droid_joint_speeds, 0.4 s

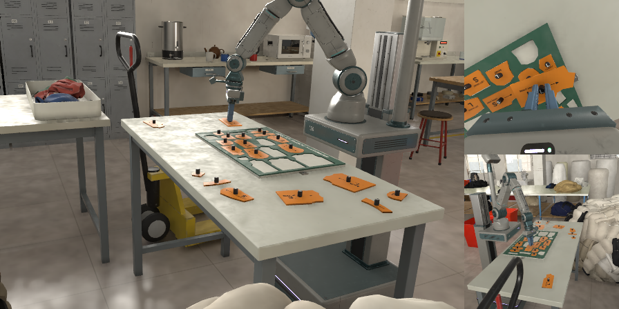R joints 26 30 -7 117 8 30 -17, 458 -241 907, 7 -3 -100, -37 -93 0, 13. Torso joints 536. Base. Camera 1275 1430 1329, -43 -85 -30, -90 44 4

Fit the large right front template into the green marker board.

[-0.59, -0.24, -0.01, 0.53, -0.05, -0.30, 0.47, 1.00, 0.000, 0.000, 0.000, 0.000]
